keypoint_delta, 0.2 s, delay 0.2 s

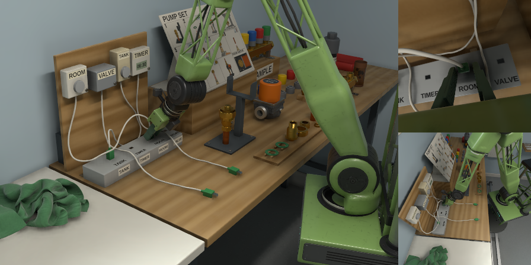R -138 702 1460, -48 80 35, 59 0 81, 34. Base. Camera 756, 1 42 91, 100 -3 0

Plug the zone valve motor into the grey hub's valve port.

R522461487493495496492498497 B500500500
